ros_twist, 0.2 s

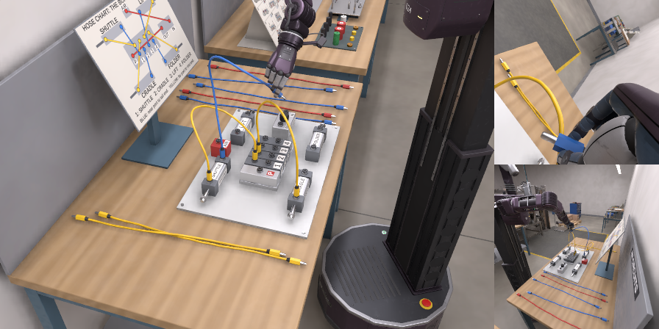R 501 53 1176, 28 -4 -96, 40 91 8, 3, tips 13 29 104, 13 50 105, 6 38 52, -8 37 47, -18 35 43. Base. Camera 807 1110 1839, -16 -75 -64, -98 21 -1

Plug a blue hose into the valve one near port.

twist: {linear: {x: -0.033, y: -0.031, z: -0.224}, angular: {x: -0.29, y: -0.93, z: 0.27}}
gripper: {position: 0.000}
thumb: {thumb_x: 0.000, thumb_y: -0.005, thumb_z: 0.005}
index: {index_x: 0.000, index_y: 0.010, index_z: 0.005}
middle: {middle_x: 0.000, middle_y: 0.000, middle_z: 0.000}
ring: {ring_x: 0.000, ring_y: 0.000, ring_z: 0.000}
little: {little_x: 0.000, little_y: 0.000, little_z: 0.000}
cmd_vel: {linear: {x: 0.000, y: 0.000}, angular: {z: 0.00}}
